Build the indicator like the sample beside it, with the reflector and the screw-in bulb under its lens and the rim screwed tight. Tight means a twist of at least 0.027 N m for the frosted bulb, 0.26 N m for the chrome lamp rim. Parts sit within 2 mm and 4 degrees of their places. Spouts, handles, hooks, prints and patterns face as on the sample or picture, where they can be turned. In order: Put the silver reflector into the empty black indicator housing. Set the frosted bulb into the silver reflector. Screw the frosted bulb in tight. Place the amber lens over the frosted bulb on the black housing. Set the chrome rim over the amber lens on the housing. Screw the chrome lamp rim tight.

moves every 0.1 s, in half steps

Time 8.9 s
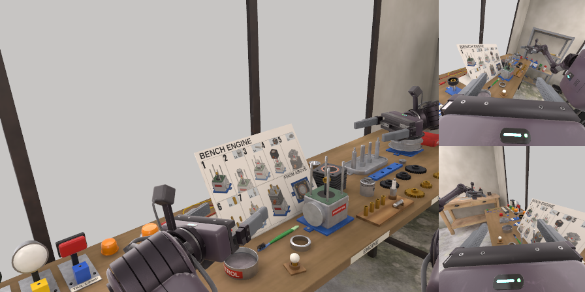C519 R598576483404507473473498596110e706609450 L501577387554507584584483448110e525595284

R503498499 L503498499
B503499499
B512498497
B525495495
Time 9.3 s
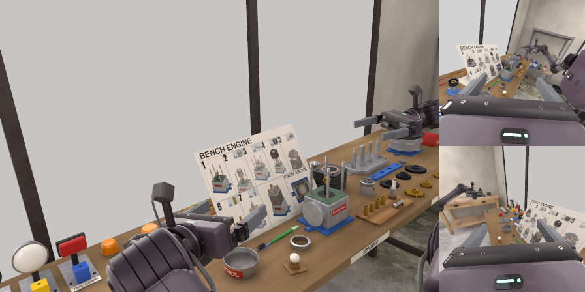C519 R598575485404507474474497596110e706609451 L501577390554507584583483447110e523595287

B536493492
B544491490
B548490489
B549489489
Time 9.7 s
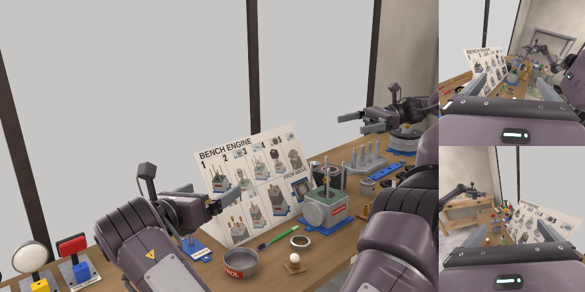C519 R590576505403507477477498597110e699609465 L490577413557507582582483445110e512595306

B547490489
B543491490
L504498495 B535493492
B524495494
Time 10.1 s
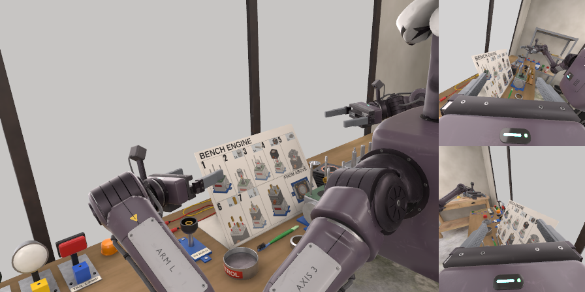C519 R586576521402507480479498598110e692609480 L484577431559507580580483443110e501595326

B513497497
hold
hold
hold
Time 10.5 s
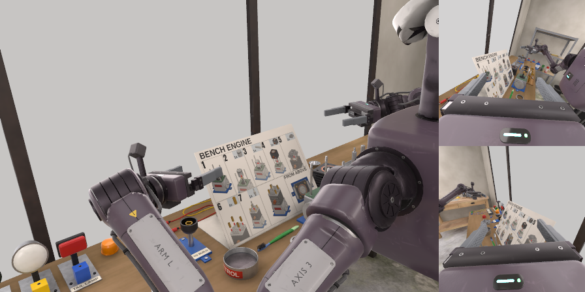C519 R586576523402507480480497598110e691610482 L483577433559507580580483442110e499595330

hold
hold
hold
hold
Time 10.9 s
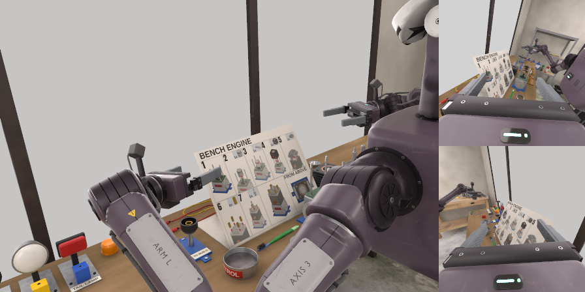C519 R585576524402507480480498598110e691609483 L482577434559507580580483442110e499595330

hold
hold
hold
R501502504499504496500
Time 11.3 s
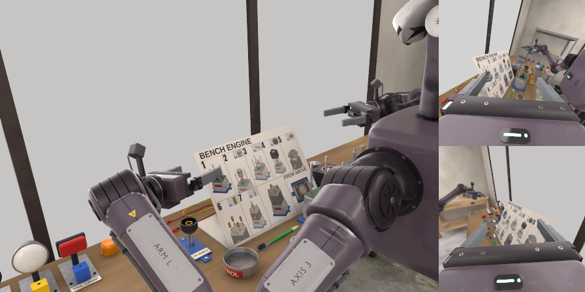C519 R585576523402508480480498598110e691609483 L483577434559507580580483442110e499595330

R502506513499512491500
R501514530496518486500
R498522547493524481500
R497528564494528479500
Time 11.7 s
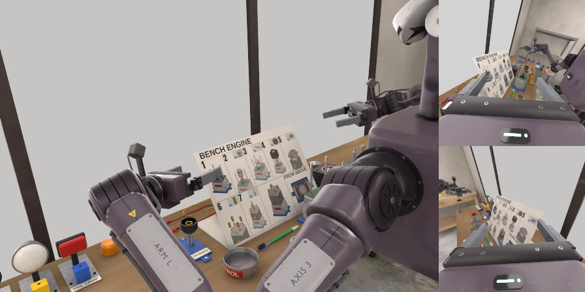C519 R585580532402519495495503600110e693607484 L483577434559507580580483442110e499595330

R496534574494530479490
R496536579493532481500
R498538581493532483481
R499540584493532483500
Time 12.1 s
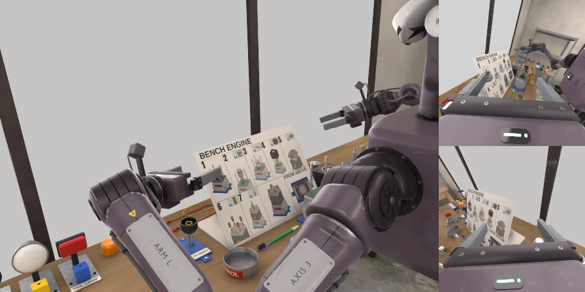C519 R583589550407533516519507598105e694599488 L483577434559507580580483442110e499595330

R501544584493534483473
R503546583494536486500
R504548581493536487491
R506552580493534487500
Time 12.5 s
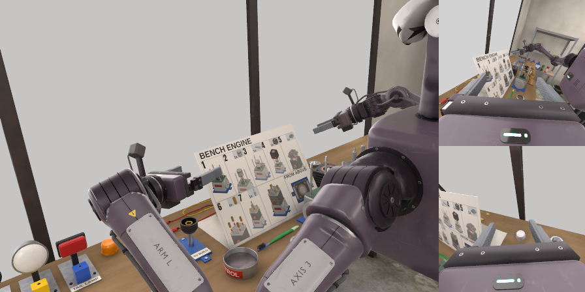C519 R583598566417543534542509590075e694590494 L483577434559507580580483442110e499595330

R511554577495536488500e483478526
R515558574497536489497e471510525
R516562570497536491500
R519564565495536490500
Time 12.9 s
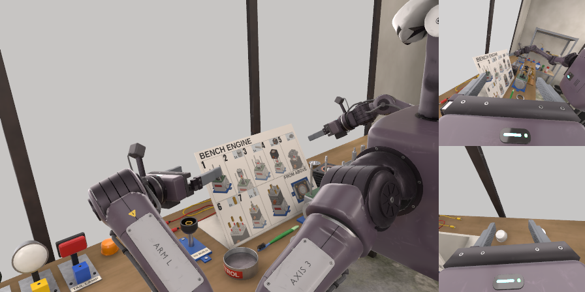C519 R586611583433552553565507575072e689590499 L483577434559507580580483442110e499595330

R521568559495536490500
R524572556497536491500
R527578553499536491500
R525578548499534491500
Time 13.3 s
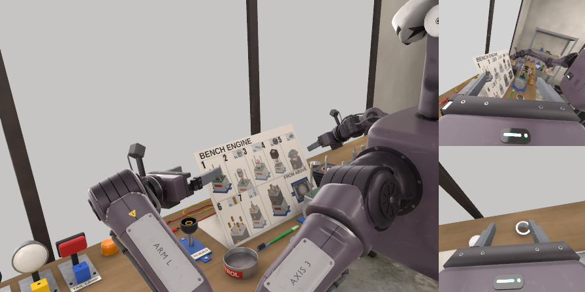C519 R591627597454558567584504555072e682597501 L483577434559507580580483442110e499595330

R522574543499532491500
R513558531498526493500
R504538520499518497500
R500516508
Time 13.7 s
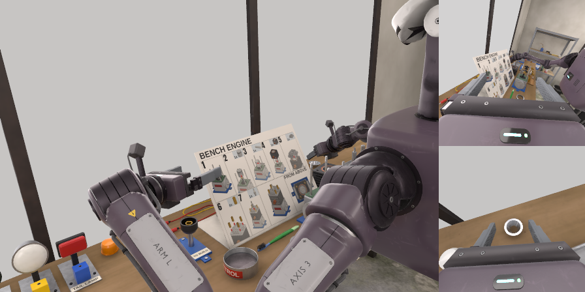C519 R594641605471561574593500537072e674604502 L483577434559507580580483442110e499595330

R500504500
R503498499500500500500
hold
hold
R501506503
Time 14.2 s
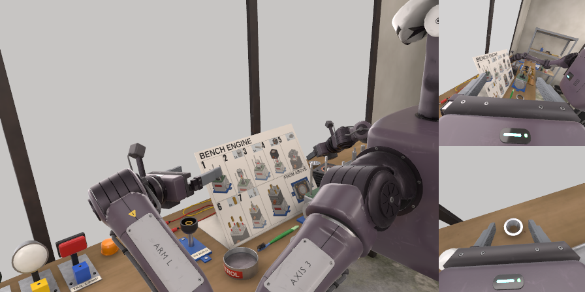C519 R594641605471561574593500537072e674604503 L483577434559507580580483442110e499595330

R500514506
R499522510
R498526514
R496524513
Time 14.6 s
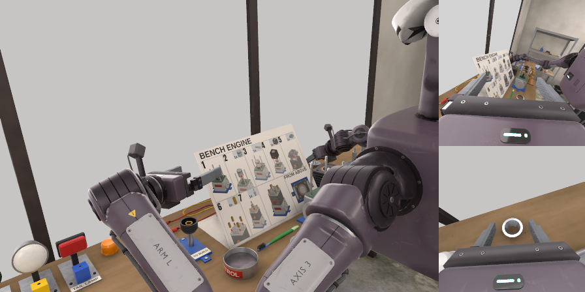C519 R594646607471561574593500537072e672605503 L483577434559507580580483442110e499595330

R497514510
R499508504
hold
hold
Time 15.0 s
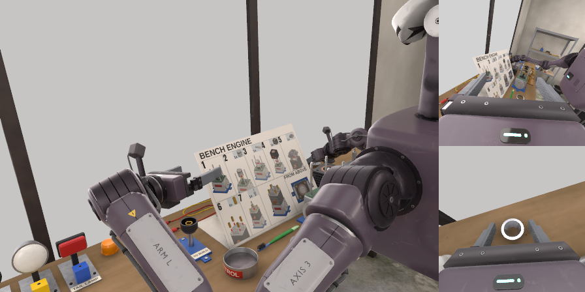C519 R593648609471561574593500537072e670606503 L483577434559507580580483442110e499595330

hold
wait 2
R505496497
hold
hold
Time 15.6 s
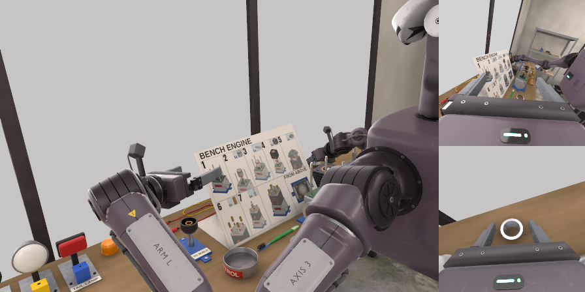C519 R593648609471561574593500537072e670606503 L483577434559507580580483442110e499595330

hold
R501498498500500500475
hold
R501498498
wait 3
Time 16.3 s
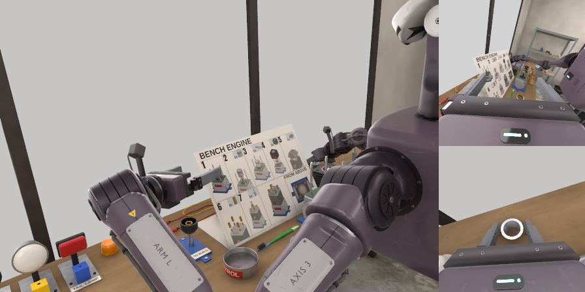C519 R593648609471561574593500537050e670606503 L483577434559507580580483442110e499595330

hold
hold
R501496498500500500496
R501480498500498500500
R500460494500494500500
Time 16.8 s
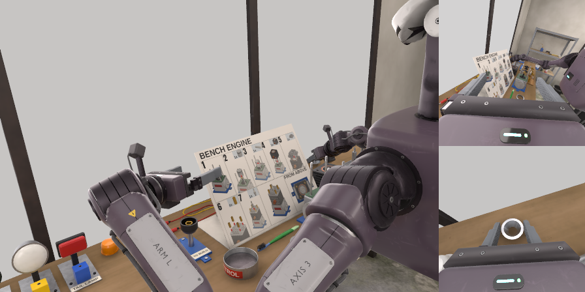C519 R593646609471561574593500537050e670606503 L483577434559507580580483442110e499595330

R496440474500486500500
R490426451501476503500e533478494
R486422433501470503500e538474491
R482424423499470502500
